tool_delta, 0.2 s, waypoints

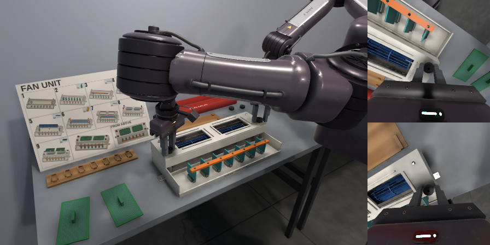R 298 471 833, 0 100 -1, 99 0 14, 34. L -45 471 634, 0 100 0, -58 0 -81, 24. Base. Camera 569, 0 51 86, 100 -1 0

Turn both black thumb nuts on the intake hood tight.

R500500500500500500466 L500500500500500500476 B500500500
